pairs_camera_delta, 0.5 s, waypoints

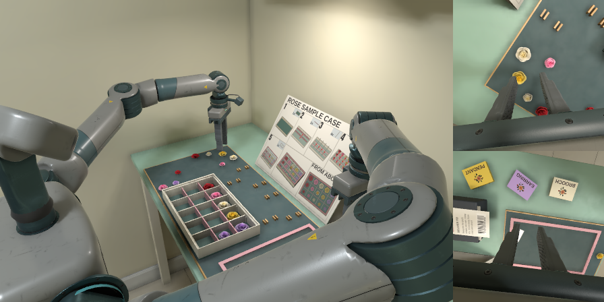R 290 185 774, 5 87 49, -89 27 -38, 34. L -18 -27 1376, 5 88 48, -31 47 -83, 44. Base. Camera 727, -5 -87 -49

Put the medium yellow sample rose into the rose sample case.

R: position x=+0 y=+0 z=-1 rotation rx=+0.0 ry=+0.0 rz=+0.1 | L: position x=+2 y=+6 z=+35 rotation rx=+0.7 ry=-0.1 rz=+0.2 | base forward=+0 left=+0 turn_left=+0.0
